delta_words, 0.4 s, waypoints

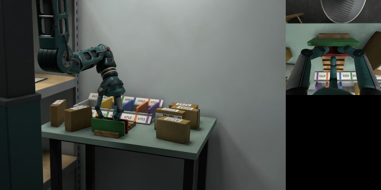R -108 394 1360, 0 100 0, -65 0 76, 28, tips 0 -22 153, 20 11 152, -20 11 153. Base. Camera 455, 1 22 98, 100 -2 0

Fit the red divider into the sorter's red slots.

R left 1 close 18t500511500i490494500m510494500 B500500500
